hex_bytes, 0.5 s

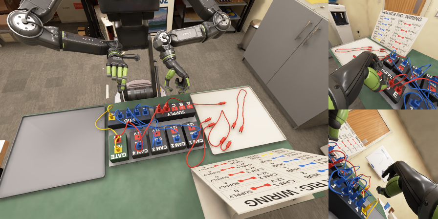R -144 453 401, 4 51 -86, 39 -80 -46, 19, tips 15 23 124, 15 70 125, 6 44 75, -10 40 66, -22 39 59. L 69 493 420, -17 74 -66, -95 6 32, 13, tips 17 -27 107, 17 -67 108, 7 -43 74, -10 -40 65, -21 -39 59. Base. Camera 625, 4 82 56, 100 -5 0

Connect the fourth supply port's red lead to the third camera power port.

803802804800800800CDA80080080080080080080080080080080080080080080080A40C93C6734F9A31DCE800800800800800800800800800800800800800800800800800800
